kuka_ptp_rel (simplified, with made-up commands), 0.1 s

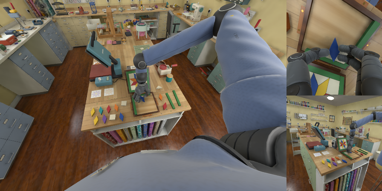R joints 99 31 -118 121 -66 -5 65, 602 -114 44, 0 0 -100, -38 93 0, 22, tips 0 -25 159, 15 20 160, -15 20 160. Torso joints 773. Base. Head -12 52. Camera 130 -22 721, 59 -13 -80, -22 -98 0

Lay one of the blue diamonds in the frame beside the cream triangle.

PTP_REL {A1 -0.01, A2 -0.01, A3 0.01, A4 -0.02, A5 0.03, A6 0.04, A7 -0.26}
GRIP(7.6)
